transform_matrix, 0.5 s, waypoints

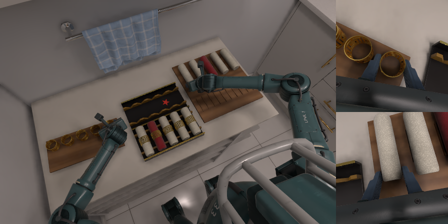R 641 -205 32, 58 -1 -82, -2 -100 0, 43. L 608 253 29, 64 11 -76, 16 -99 -1, 46. Base. Camera 168 171 893, 40 -20 -90, -44 -90 0
right matrix: 0.816 -0.018 0.577 0.641 -0.012 -1.000 -0.014 -0.205 0.578 0.004 -0.816 0.032; gripper: 0.043
left matrix: 0.753 0.164 0.637 0.608 0.121 -0.986 0.112 0.253 0.647 -0.007 -0.763 0.029; gripper: 0.046
base: 0.000 0.000 0.000

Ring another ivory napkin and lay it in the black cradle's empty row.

right matrix: 0.816 -0.018 0.577 0.641 -0.012 -1.000 -0.014 -0.204 0.577 0.005 -0.816 0.036; gripper: 0.027
left matrix: 0.753 0.165 0.637 0.608 0.124 -0.986 0.108 0.253 0.646 -0.003 -0.764 0.036; gripper: 0.034
